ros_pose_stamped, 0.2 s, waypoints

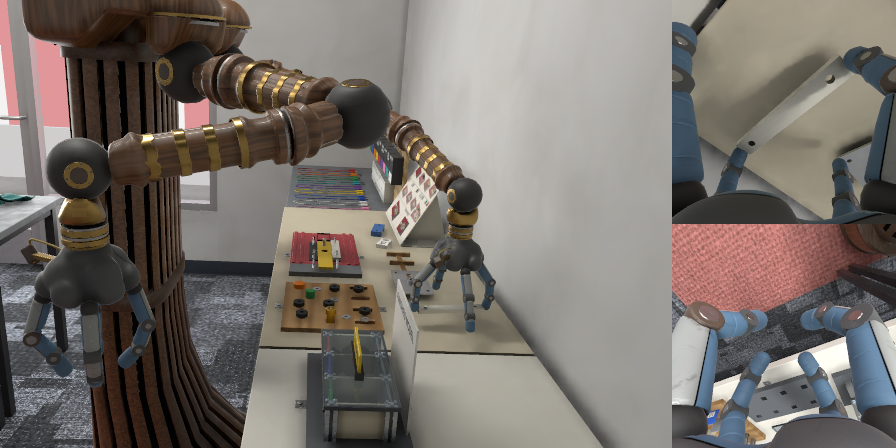R 48 -721 198, 0 0 -100, 94 34 0, 60, tips 0 -40 179, 40 0 179, 0 40 179, -40 0 179. L 713 -175 59, 1 0 -100, -99 -13 -1, 165, tips 0 95 179, 121 0 175, 0 -90 179, -119 0 176. Base. Camera 349 -1459 644, 5 96 -29, 100 -3 5
right_pose: {position: {x: 0.0479, y: -0.7207, z: 0.1984}, orientation: {x: 0.573, y: 0.820, z: 0.001, w: 0.000}}
right_gripper: {position: 0.0598}
right_thumb: {thumb_x: 0.0000, thumb_y: -0.0398, thumb_z: 0.1787}
right_index: {index_x: 0.0396, index_y: 0.0000, index_z: 0.1788}
right_middle: {middle_x: 0.0000, middle_y: 0.0396, middle_z: 0.1788}
right_ring: {ring_x: -0.0397, ring_y: 0.0000, ring_z: 0.1788}
left_pose: {position: {x: 0.7134, y: -0.1753, z: 0.0587}, orientation: {x: -0.752, y: 0.660, z: -0.002, w: 0.003}}
left_gripper: {position: 0.1645}
left_thumb: {thumb_x: 0.0000, thumb_y: 0.0946, thumb_z: 0.1788}
left_index: {index_x: 0.1209, index_y: 0.0002, index_z: 0.1752}
left_middle: {middle_x: -0.0003, middle_y: -0.0895, middle_z: 0.1789}
left_ring: {ring_x: -0.1190, ring_y: -0.0005, ring_z: 0.1755}
base: {forward: 0.0000, left: 0.0000, turn_left: 0.000}

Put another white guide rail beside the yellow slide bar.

right_pose: {position: {x: 0.0478, y: -0.7205, z: 0.1986}, orientation: {x: 0.573, y: 0.820, z: 0.001, w: 0.000}}
right_gripper: {position: 0.0597}
right_thumb: {thumb_x: 0.0000, thumb_y: -0.0394, thumb_z: 0.1790}
right_index: {index_x: 0.0396, index_y: 0.0000, index_z: 0.1794}
right_middle: {middle_x: 0.0000, middle_y: 0.0396, middle_z: 0.1794}
right_ring: {ring_x: -0.0396, ring_y: 0.0000, ring_z: 0.1794}
left_pose: {position: {x: 0.6852, y: -0.1353, z: 0.0645}, orientation: {x: -0.784, y: 0.621, z: 0.002, w: 0.000}}
left_gripper: {position: 0.1495}
left_thumb: {thumb_x: 0.0000, thumb_y: 0.0818, thumb_z: 0.1801}
left_index: {index_x: 0.1184, index_y: 0.0002, index_z: 0.1759}
left_middle: {middle_x: -0.0003, middle_y: -0.0713, middle_z: 0.1796}
left_ring: {ring_x: -0.1150, ring_y: -0.0005, ring_z: 0.1771}
base: {forward: 0.0000, left: 0.0001, turn_left: 0.000}
